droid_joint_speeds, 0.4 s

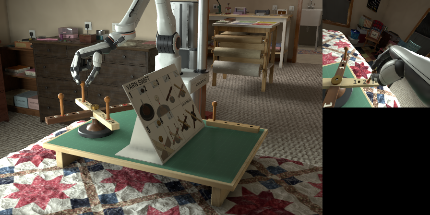R joints -1 14 115 -89 41 112, 698 -111 963, 33 -8 -94, 52 -82 25, 12, tips 22 49 177, 34 83 179, 9 81 178, -14 61 80, -31 59 72. Torso joints 470. Base. Camera 1986 886 1348, -86 -41 -30, -43 90 0

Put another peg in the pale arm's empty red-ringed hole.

[0.00, 0.01, 0.00, -0.02, 0.00, 0.03, 1.00, 0.000, 0.000, 0.000, 0.000, 0.000, 0.000, 0.000, 0.000, 0.000, 0.000, 0.000, 0.000, 0.000, 0.000, 0.000, 0.000, 0.000, 0.000, 0.000]
